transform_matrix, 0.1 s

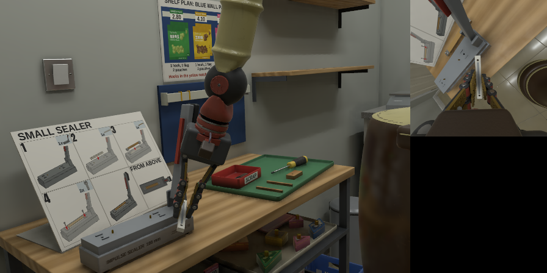R 411 360 97, 27 26 -93, -36 -87 -35, 13. Camera -318 636 380, 90 -41 -17, -42 -90 -5
matrix: 0.894 -0.356 0.273 0.411 -0.425 -0.867 0.260 0.360 0.144 -0.348 -0.926 0.097; gripper: 0.013

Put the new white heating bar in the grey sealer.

matrix: 0.836 -0.506 0.214 0.421 -0.546 -0.808 0.221 0.390 0.061 -0.302 -0.952 0.102; gripper: 0.007
